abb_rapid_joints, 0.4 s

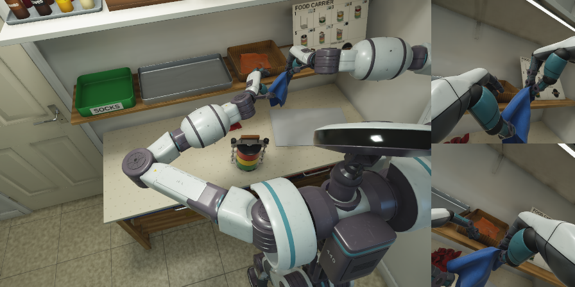R joints 135 52 -104 128 54 -74 87, 665 -135 1315, 34 4 -94, 94 -7 34, 0, tips 17 41 154, 30 57 153, 6 63 155. L joints 90 50 -74 129 24 -45 109, 653 -43 1260, 27 -76 -59, -92 -3 -39, 87, tips 22 -4 153, 30 -111 155, 6 -112 154. Torso joints 530. Base. Camera -142 396 2036, 57 -13 -81, -25 -97 -2
T_ROB_R: MoveAbsJ [135.4,52.3,-104.2,127.7,54.1,-74.2,87.3], vmax, fine, tool0;
T_ROB_R: g_MoveTo 0.0;
T_ROB_R: Set_thumb [17.0,41.3,154.1];
T_ROB_R: Set_index [29.6,57.4,153.0];
T_ROB_R: Set_middle [5.6,63.1,154.8];
T_ROB_L: MoveAbsJ [89.7,49.7,-73.9,128.7,24.1,-45.5,108.7], vmax, fine, tool0;
T_ROB_L: g_MoveTo 86.8;
T_ROB_L: Set_thumb [21.6,-4.2,153.4];
T_ROB_L: Set_index [29.7,-111.2,154.5];
T_ROB_L: Set_middle [6.1,-111.7,154.2];
Set_torso [529.9];
Set_base [0.0,0.0,0.0];

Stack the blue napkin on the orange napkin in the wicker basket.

T_ROB_R: Set_thumb [24.2,74.4,142.2];
T_ROB_R: Set_index [28.0,43.2,146.4];
T_ROB_R: Set_middle [6.5,53.8,150.1];
T_ROB_L: MoveAbsJ [88.5,49.2,-73.1,129.8,20.9,-48.0,110.2], vmax, fine, tool0;
T_ROB_L: g_MoveTo 85.5;
T_ROB_L: Set_thumb [21.7,-5.3,153.4];
T_ROB_L: Set_index [29.7,-109.7,154.5];
T_ROB_L: Set_middle [6.1,-110.7,154.2];
